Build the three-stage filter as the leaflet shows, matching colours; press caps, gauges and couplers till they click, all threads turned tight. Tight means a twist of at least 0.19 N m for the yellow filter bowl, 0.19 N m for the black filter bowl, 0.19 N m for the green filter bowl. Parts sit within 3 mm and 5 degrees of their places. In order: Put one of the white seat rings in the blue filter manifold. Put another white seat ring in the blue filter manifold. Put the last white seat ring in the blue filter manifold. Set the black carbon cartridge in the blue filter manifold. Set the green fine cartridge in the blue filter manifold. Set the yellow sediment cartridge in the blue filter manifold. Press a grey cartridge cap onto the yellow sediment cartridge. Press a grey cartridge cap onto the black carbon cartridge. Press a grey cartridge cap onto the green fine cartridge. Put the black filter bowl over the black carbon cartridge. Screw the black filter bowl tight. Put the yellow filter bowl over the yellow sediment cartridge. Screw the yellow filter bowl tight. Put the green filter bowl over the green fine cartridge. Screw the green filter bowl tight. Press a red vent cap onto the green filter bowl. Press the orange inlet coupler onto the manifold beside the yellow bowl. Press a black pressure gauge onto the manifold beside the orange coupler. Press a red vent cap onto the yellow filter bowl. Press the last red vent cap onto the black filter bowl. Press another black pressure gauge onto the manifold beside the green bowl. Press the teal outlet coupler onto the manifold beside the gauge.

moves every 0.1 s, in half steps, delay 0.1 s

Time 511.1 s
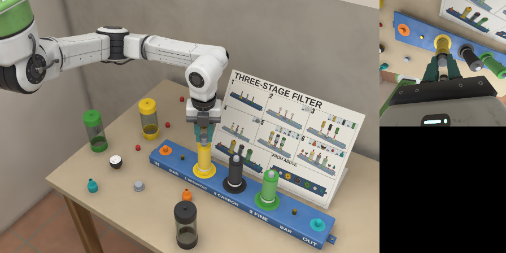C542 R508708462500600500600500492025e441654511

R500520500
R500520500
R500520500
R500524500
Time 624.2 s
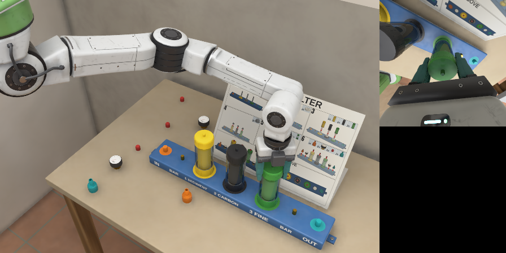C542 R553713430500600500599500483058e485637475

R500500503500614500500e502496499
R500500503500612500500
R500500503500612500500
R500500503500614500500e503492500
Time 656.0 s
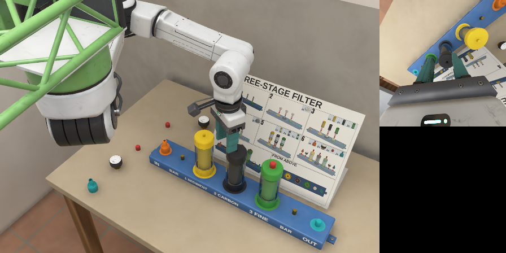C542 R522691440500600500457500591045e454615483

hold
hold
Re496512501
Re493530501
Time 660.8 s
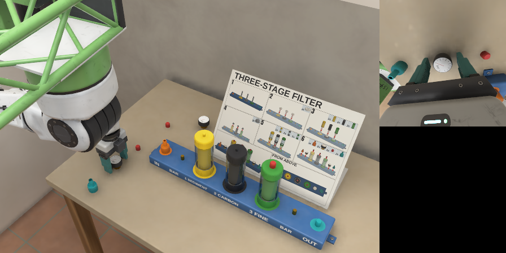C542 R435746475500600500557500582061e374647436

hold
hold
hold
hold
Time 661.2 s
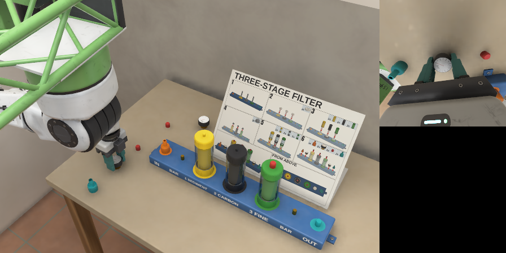C542 R435746475500600500557500582040e374647436

hold
hold
R509484495
R522470489
R546462473
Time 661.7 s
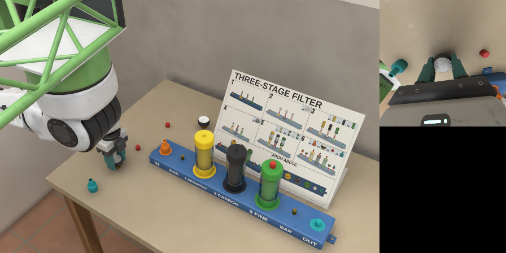C542 R437743474500600500557500582040e374646436

R568462462
R585464457
R592470462
R598474475
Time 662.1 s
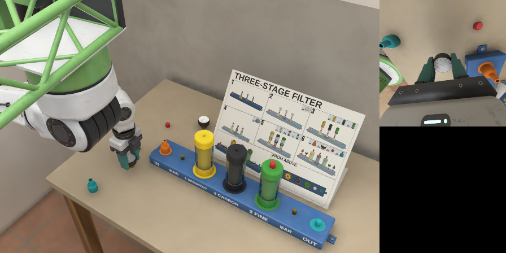C542 R454736466500600500557500582040e380647443

R601472494
R601472510
R599474522
R594476529e582506564
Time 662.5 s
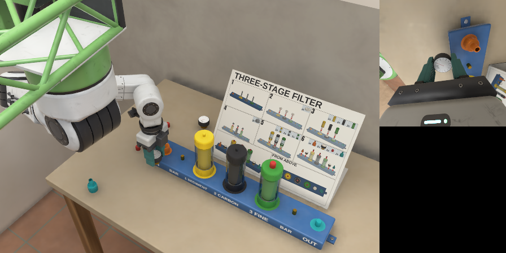C542 R475730467500600500557500582040e395652457

R587476533
R568480529
R545486521
R523494511
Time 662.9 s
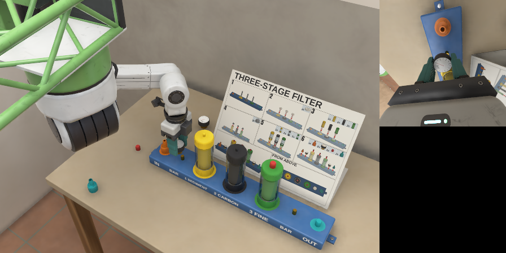C542 R489726473500600500557500582040e409652466

R508498503
hold
hold
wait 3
R499516498
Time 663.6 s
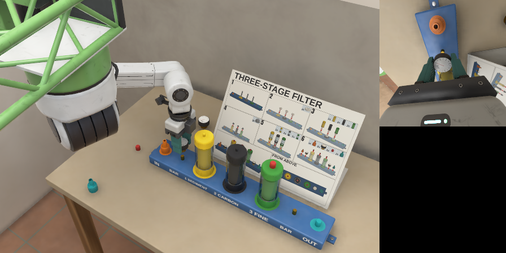C542 R491726474500600500557500582040e410652467

R497532500
R498538501
R500532500
R502526499
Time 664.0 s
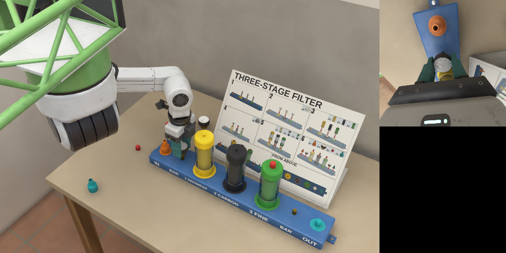C542 R490733474500600500557500582040e410656465

R500522500
R498522501
R500522500
R500522500
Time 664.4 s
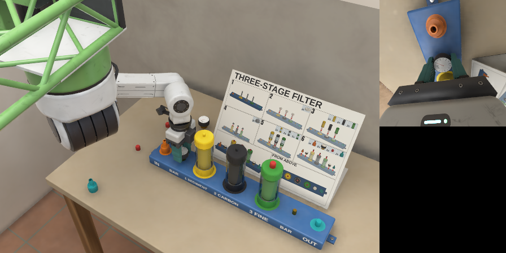C542 R490737474500600500557500582040e411658464

R500532500
hold
R497532500
R497530500
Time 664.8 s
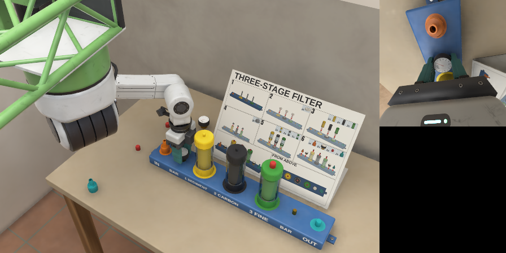C542 R490738474500600500557500582040e411658464

hold
hold
R498520501
R498512501
R498504501
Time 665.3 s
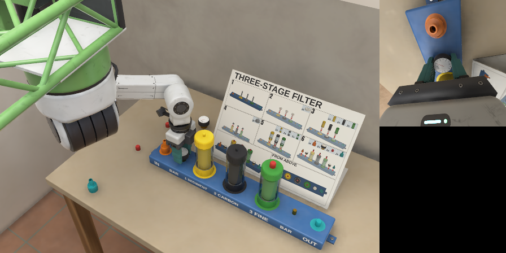C542 R490738474500600500557500582040e411658464

R498496501
hold
hold
R498496501501500502517
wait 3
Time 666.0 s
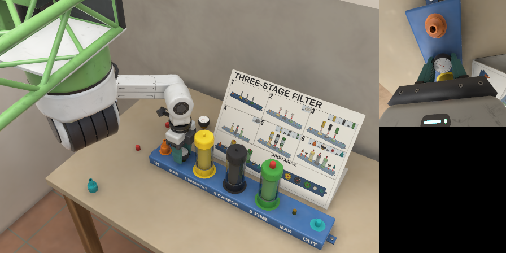C542 R490738474500600500557500582047e411658464

R500498497
hold
hold
hold
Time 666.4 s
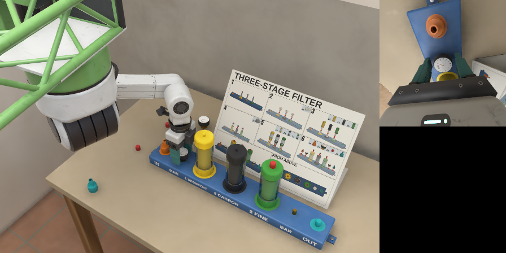C542 R490737474500600500557500582057e411658464

R498482501
R497462503
R487440509
R471430515500500500485
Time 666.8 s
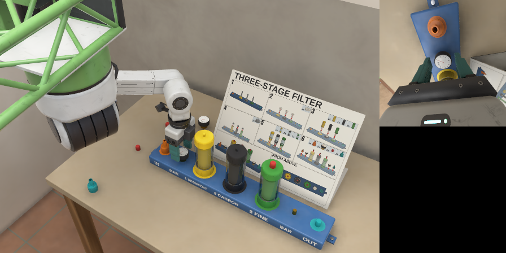C542 R489730474500600500557500582057e409654465

R447444528e451456490
R427472538e441462478
R418500546e440476468
R416522547e446492462
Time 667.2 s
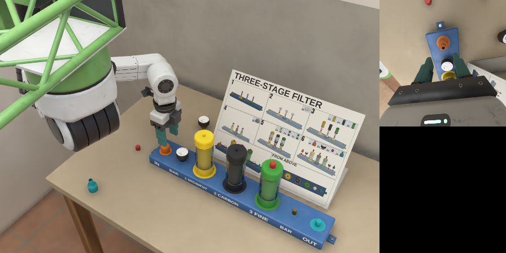C542 R475723482500600500557500582042e397647461

R416534544e454500463
R418538543e461502465
R422540542
R431544537
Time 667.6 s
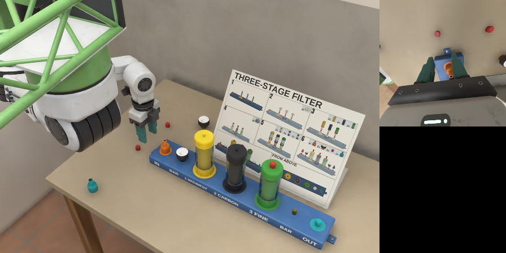C542 R458731491500600500557500582042e389647453

R453542525
R475534514
R488518505
hold
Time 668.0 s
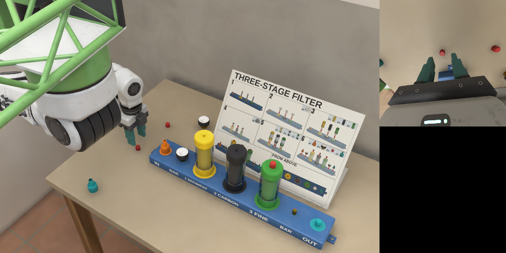C542 R451738495500600500557500582042e387650451

R500500500
hold
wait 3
R500518500
R500538500
